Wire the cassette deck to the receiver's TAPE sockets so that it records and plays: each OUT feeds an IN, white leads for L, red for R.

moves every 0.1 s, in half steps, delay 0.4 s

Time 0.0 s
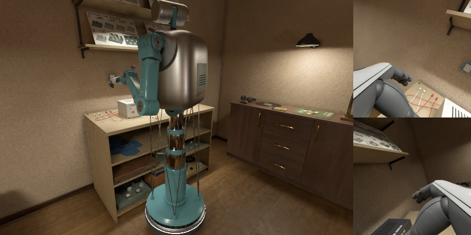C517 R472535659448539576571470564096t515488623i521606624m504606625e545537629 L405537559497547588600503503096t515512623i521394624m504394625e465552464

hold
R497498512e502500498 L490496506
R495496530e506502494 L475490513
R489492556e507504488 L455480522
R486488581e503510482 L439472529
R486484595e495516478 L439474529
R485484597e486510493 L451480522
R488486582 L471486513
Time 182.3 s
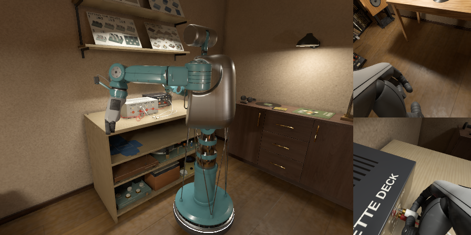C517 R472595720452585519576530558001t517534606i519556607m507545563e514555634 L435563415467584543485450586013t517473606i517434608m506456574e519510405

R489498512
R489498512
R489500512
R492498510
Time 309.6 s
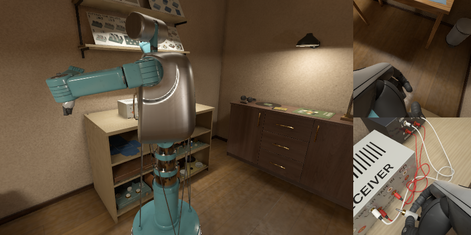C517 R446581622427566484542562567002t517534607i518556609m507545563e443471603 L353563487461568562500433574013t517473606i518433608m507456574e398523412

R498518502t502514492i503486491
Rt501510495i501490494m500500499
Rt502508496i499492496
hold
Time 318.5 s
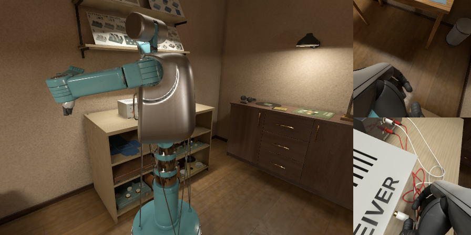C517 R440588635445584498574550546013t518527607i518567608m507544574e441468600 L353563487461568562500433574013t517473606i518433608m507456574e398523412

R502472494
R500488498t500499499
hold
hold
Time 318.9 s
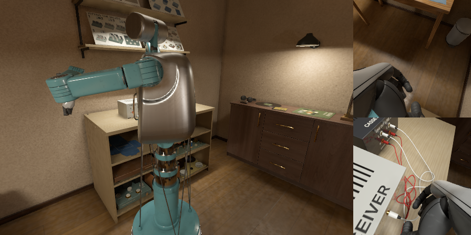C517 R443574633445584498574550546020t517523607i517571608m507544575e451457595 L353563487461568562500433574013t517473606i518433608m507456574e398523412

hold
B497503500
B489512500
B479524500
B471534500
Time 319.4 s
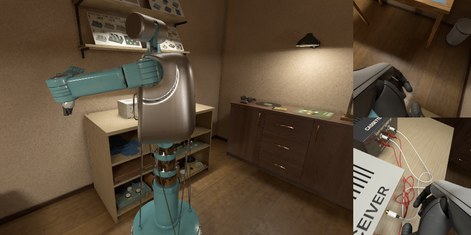C517 R443572632445584498574549546024t517520606i516574608m507544575e455454593 L353563487461568562499433574013t517473606i518433608m507456574e398523412

B466540501
B464541501
B466539500
B471533500
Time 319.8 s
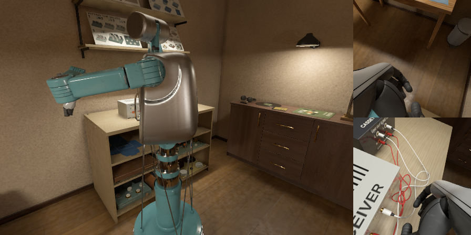C517 R449572625445584497574550546024t517520606i516574608m507544575e463454584 L359564480461569562499433574013t517473606i518433608m507456574e407523403

B479524500
B489513500
hold
hold
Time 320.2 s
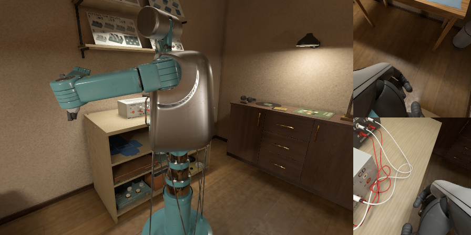C517 R465571607445584498574550546024t517520606i516574608m507544575e478454566 L375563461461568562500433574013t517473606i518433608m507456574e422523385

hold
hold
hold
hold
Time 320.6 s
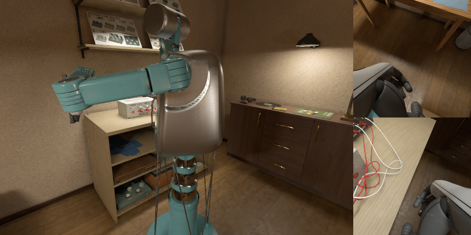C517 R469572602445584498574550546024t517520606i516574608m507544575e481454563 L379563456461568562499433574013t517473606i518433608m507456574e425523382

hold
Rt504502501i500503501m500500501
Rt525515504i500518507m499499515
Rt545535497i503545504m497529545
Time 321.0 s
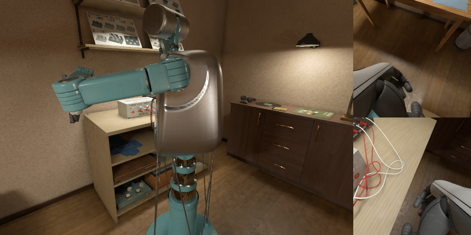C517 R469572602445584498574550546024t517520606i516574608m507544575e481454563 L378563457461568562499433574013t517473606i518433608m507456574e424523382

Rt547554483i505556495m497582544
Rt526562469i508545488m499603516
Rt500554467i508525487m501580488
Ri506512490
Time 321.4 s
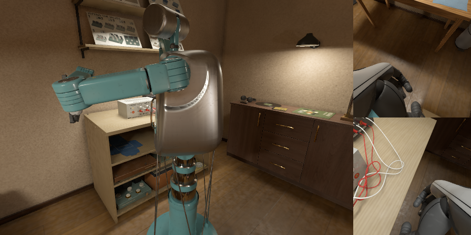C517 R469572602445584498574550546022t530527610i516584613m506542583e481454563 L378563457461568562499433574013t517473606i518433608m507456574e424523382

Rt493513491i502503498m500508493
Rt495495505i495480516m499482511
Rt492479513i491445529m499433515
Rt480465513i492418522m501403484
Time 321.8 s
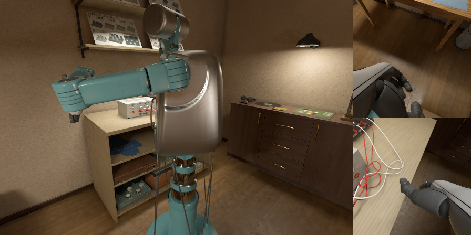C517 R469572602445584498574550546035t570587584i523636604m504639615e481454563 L378563457461568562499433574013t517473606i518433608m507456574e424523382

Rt469455503i497428508m502419458
Rt471462494i500456498m502460455
Rt480477494
Rt489488496m501497492
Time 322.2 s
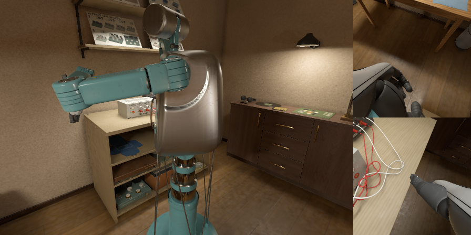C517 R469572602445584498574550546013t559595582i521621617m504624621e481454563 L378563457461568562499433574013t517473606i518433608m507456574e424523382

Ri500496499m501499495
Rt497498499i500498500 B500497499
Rt498498499i500498500 B500489495
Rt499499499 B499479490
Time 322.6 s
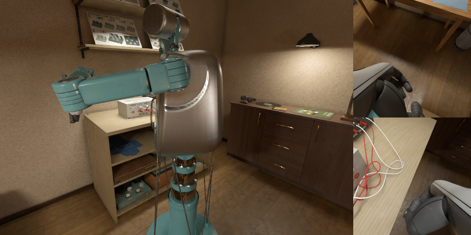C517 R469572602445584498574550546000t527549583i517551626m506544579e481454563 L378563457461568562499433574013t517473606i518433608m507456574e424523382

B498468485
B497458480
Ri500499500 B497450476
B496445473
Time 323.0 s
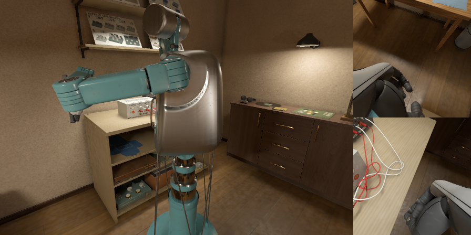C517 R470571604445584498574549546000t521545581i517548625m507543575e481454565 L378563459462568562500433574013t517473606i518433608m507456574e424523384

Ri500500501 B495440471
B495437470
B495436470
B495437470
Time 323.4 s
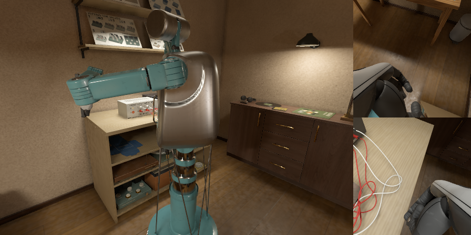C517 R480571624445584501576549541000t521544581i517548624m507543575e489454584 L380563485465568564504433574013t517473606i518433608m507456574e421523408

B495440471
B496445473
B497451477
B497459481
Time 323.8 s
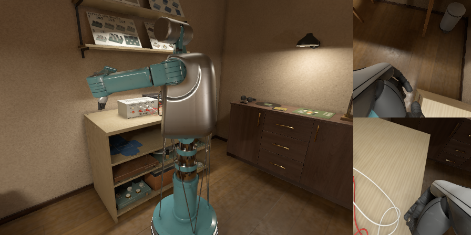C517 R499572655445584506580550534000t521544581i517547624m507543575e504454614 L387563525471569567511433573013t517473606i518433608m507456574e420523444

B498469485
B499479489
B500489494
hold
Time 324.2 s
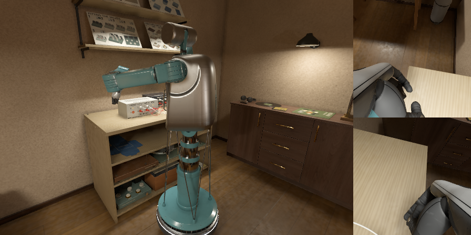C517 R519572680446584511582550527000t521544581i517547624m507543575e520454639 L396563561477569569517433572013t517473606i518433608m507456574e422523477

hold
hold
hold
hold
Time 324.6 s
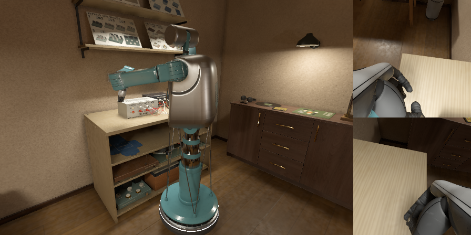C517 R527572690446584513583550524000t521544581i517547624m507543575e528454649 L400563576479569570520433572013t517473606i518433608m507456574e424523491

hold
hold
hold
R500500502500498500500
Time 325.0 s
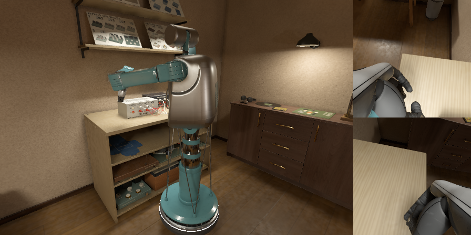C517 R527572690447584513583550524000t521544581i517547624m507543575e527454649 L400563575480568570520433571013t517473606i518433608m507456574e424523490

R500500506502492498500
R500498510504486496500
R497496514506480496500
R497496518506472494500
R497496524508464492500
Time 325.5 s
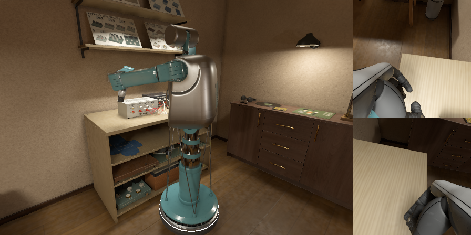C517 R527572690447584512583549525000t521544581i517547624m507543575e527454649 L400563575480568570520433571013t517473606i518433608m507456574e424523490

R497494528511458488500e484506505
R497494530513452487500e482508505
R495492532515444485500e478510505
R494492534515438481500e474512505
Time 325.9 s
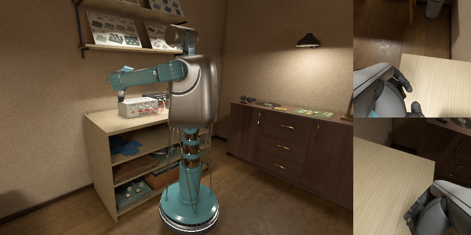C517 R526571694449586505578544545000t521544581i517547624m507543575e525455650 L400563575480568570520433571013t517473606i518433608m507456574e424523491

R494490536517432477500e472512507
R496490536517428475500e470514507
R496490536519422471500e470516509
R494490538520416467500e468518508
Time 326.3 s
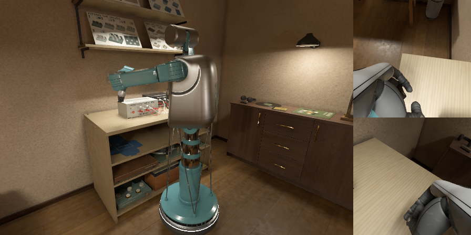C517 R526570699457590496561532573000t521544581i517547624m507543575e522456651 L400563575480568570520433571013t517473606i518433608m507456574e424523491

R494488538522414463500e468520508
R494488538522410461500e468522506
R492488538524406459500e468524506
R490490536524404455500e468526508
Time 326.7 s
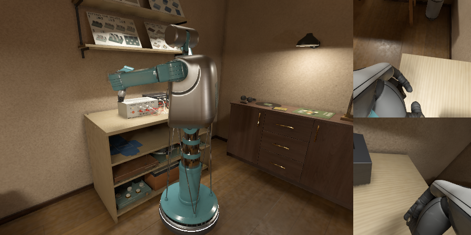C517 R526568708485598491509510599000t521544581i517547624m507543575e514460653 L400563575480568570520433571013t517473606i518433608m507456574e424523491

R488490535526404455500
R486488535528402455500
R482490533528400453500
R477490529528400455500
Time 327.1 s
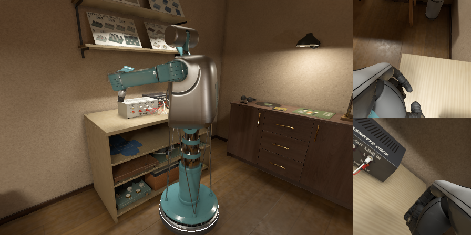C517 R525565717517598509445502583000t521544581i517547624m507543575e507465654 L400563575480568570520433571013t517473606i518433608m507456574e424523491

R473492525528400457500e474534507
R471494521528400459500e472534505
R467496516528400461500e476536507
R463496512528402465500e478536507
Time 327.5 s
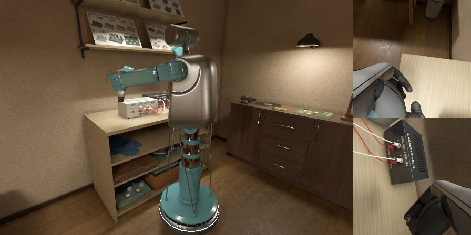C517 R523563724528586542407514535000t521544581i517547624m507543575e502469655 L400563575480568570520433571013t517473606i518433608m507456574e424523491

R462498504525406471500e478536505
R462502498523408475500e482532503
R462504492521412477500e486532505
R465504486521416481500e484532503
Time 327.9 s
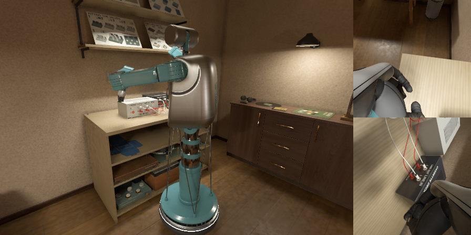C517 R515561729508568572414541470000t521544581i517547624m507543575e496477657 L400563575480568570520433571013t517473606i518433608m507456574e424523491

R465506482519420487500e484532501
R467506478514424491500e490530504
R471506477512432493500e492526504
R477506475510438494500e492528504
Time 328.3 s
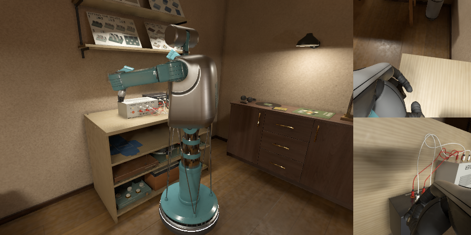C517 R505561729468558575457562434000t521544581i517547624m507543575e492484658 L400563575480568570520433571013t517473606i518433608m507456574e424523491

R479506475508444496500e492524502
R483506477506450498500e494524502
R485504479506458500500
R491504482504466500500
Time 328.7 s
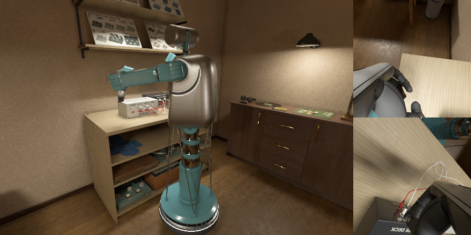C517 R497562723436554555500571430000t521544581i517547624m507543575e490490658 L400563575480568570520433571013t517473606i518433608m507456574e424523491

R493502484502472502500
R495502488502480502500e498514502
R496502494502488500500
R498502498500494500500
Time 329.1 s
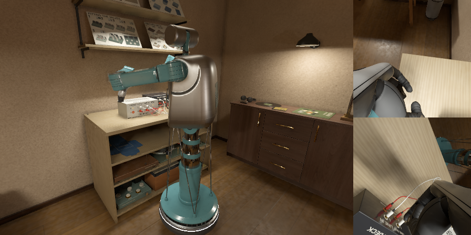C517 R493563717422553532524574437000t521544581i517547624m507543575e488495658 L400563575480568570520433571013t517473606i518433608m507456574e424523491

hold
R500500500
hold
hold
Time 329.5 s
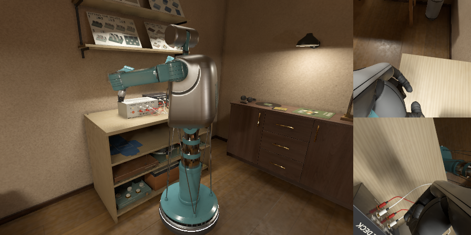C517 R492563715418552522532575442000t521544581i517547624m507543575e488497659 L400563575480568570520433571013t517473606i518433608m507456574e424523491

R498514500
R494530502
R492546504
R488556503
R488562503
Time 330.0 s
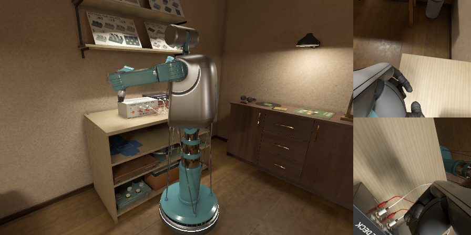C517 R492563715418552522532575442000t521544581i517547624m507543575e488497659 L400563575480568570520433571013t517473606i518433608m507456574e424523491

R488562505
R488560505
R488560503
R488560503
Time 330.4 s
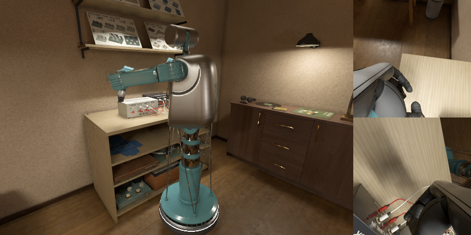C517 R490572715417552522532575442000t521544581i517547624m507543575e488502660 L400563575480568570520433571013t517473606i518433608m507456574e424523490

R488558503
R490548504
R494536502
R496518502
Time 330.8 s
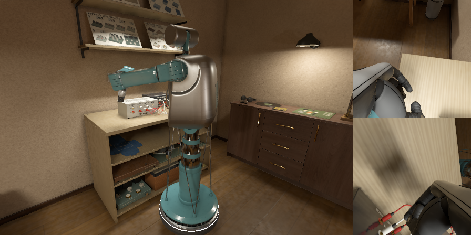C517 R487586716417552522532575442000t521544581i517547624m507543575e489510661 L400563575480568570520433571013t517473606i518433608m507456574e424523490

hold
R500500500
hold
R498500500
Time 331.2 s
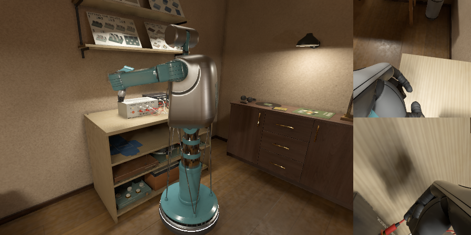C517 R485596717417552522532575442000t521544581i517547624m507543575e491516662 L400563575480568570520433571013t517473606i518433608m507456574e424523490

R492506502
R484512503
R478516505
R476516507
R480514507
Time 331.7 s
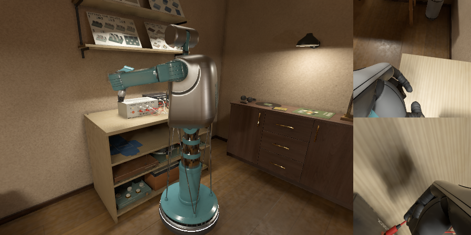C517 R485597717418552522532575442000t521544581i517547624m507543575e492517662 L400563575480568570520433571013t517473606i518433608m507456574e424523490

R486508505
R490504506
R490500504
R494500502
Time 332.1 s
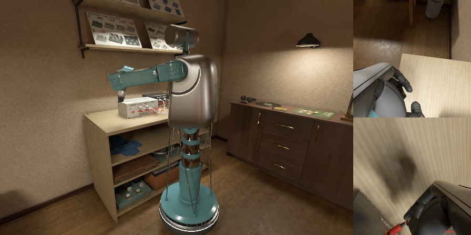C517 R480600718417552522532575442000t521544581i517547624m507543575e492520662 L400563575480568570520433571013t517473606i518433608m507456574e424523491

hold
hold
hold
R498500502
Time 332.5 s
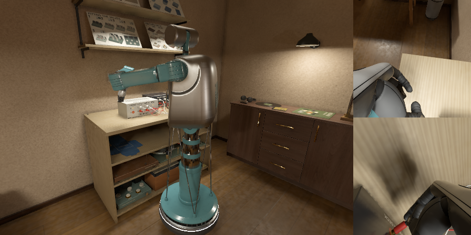C517 R478601719418552522532575442000t521544581i517547624m507543575e492521662 L400563575480568570520433571013t517473606i518433608m507456574e424523491

R494500506
R490500508
R490500508
R488500509
R486500509
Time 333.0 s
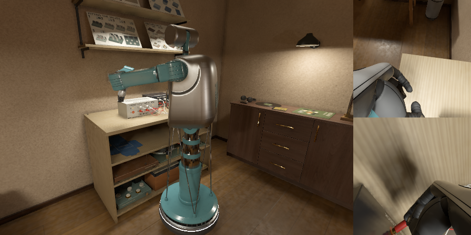C517 R477601720417552522532575442000t521544581i517547624m507543575e492521662 L400563575480568570520433571013t517473606i518433608m507456574e424523491

R486500507
R490500504
R490498504
R488498503
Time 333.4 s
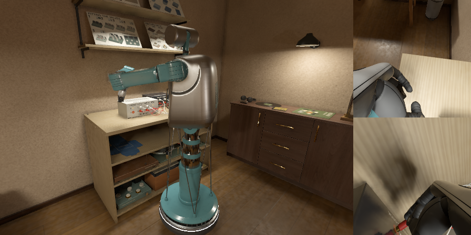C517 R475601722418552522532575442000t521544581i517548625m507543575e494522662 L400563575480568570520433571013t517473606i518433608m507456574e424523491

R486500505
R484500505
R484498503
R484498503500498500500
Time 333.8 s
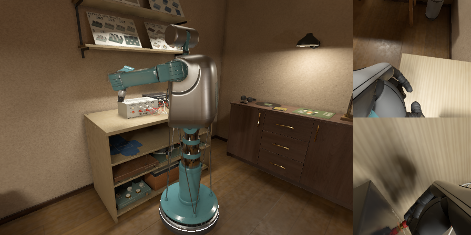C517 R475601723418553522532575442000t521544581i517548625m507543575e494522662 L400563575480568570520433571013t517473606i518433608m507456574e424523491

R484498503
hold
hold
hold
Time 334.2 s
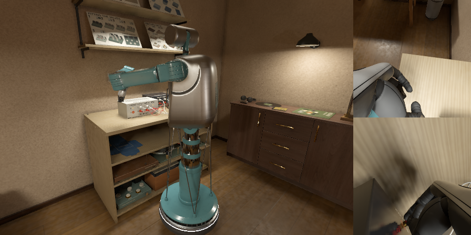C517 R473601724418553522533574442000t521544581i517548625m507543575e496524663 L400563575480568570520433571013t517473606i518433608m507456574e424523491

R496500500500500504500i499499500
R502500500
R508500492
R515498481
R521498475i500499499
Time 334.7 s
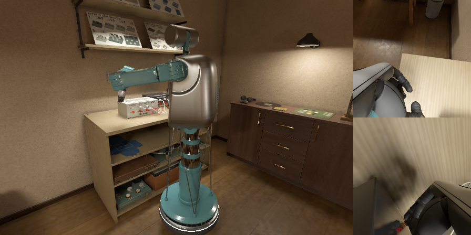C517 R473601724418553522533574442000t521544581i517548625m507543575e496524663 L400563575480568570520433571013t517473606i518433608m507456574e424523491

R521498473i499500500
R513498475
R505498478
R499500484i499500500
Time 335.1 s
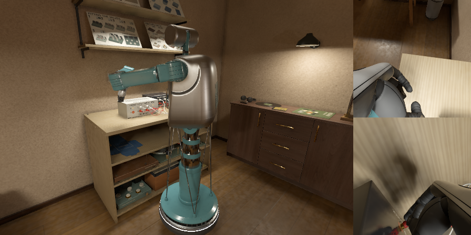C517 R475601722417552522532575442000t521544581i517547624m507543575e495523663 L400563575480569570520433571013t517473606i518433608m507456574e424523490

R493502488i500501500
R488500489
R488500491
Ri499503501
